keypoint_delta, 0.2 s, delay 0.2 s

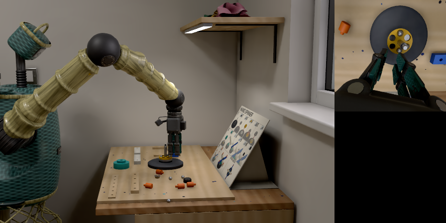R 31 434 1850, 0 100 0, 23 0 97, 24. Camera 519, 0 14 99, 100 1 0

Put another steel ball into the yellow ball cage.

R505498412489500499513500501
